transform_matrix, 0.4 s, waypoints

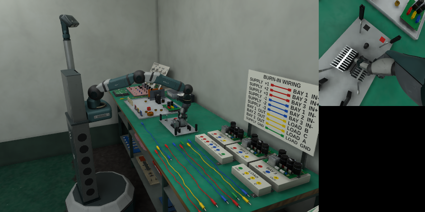R 608 -350 837, -20 -56 -80, 20 78 -59, 0, tips 73 45 108, 21 43 117, 6 35 74. Base. Camera -324 -1685 1527, 45 83 -33, 88 -48 -3
matrix: -0.959 0.201 -0.200 0.608 0.280 0.780 -0.560 -0.350 0.043 -0.593 -0.804 0.837; gripper: 0.000; thumb: 0.073 0.045 0.108; index: 0.021 0.043 0.117; middle: 0.006 0.035 0.074
base: 0.000 0.000 0.000

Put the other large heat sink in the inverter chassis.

matrix: -0.959 0.201 -0.197 0.607 0.279 0.780 -0.560 -0.350 0.041 -0.592 -0.805 0.847; thumb: 0.059 0.058 0.110; index: 0.020 0.040 0.115; middle: 0.006 0.034 0.074
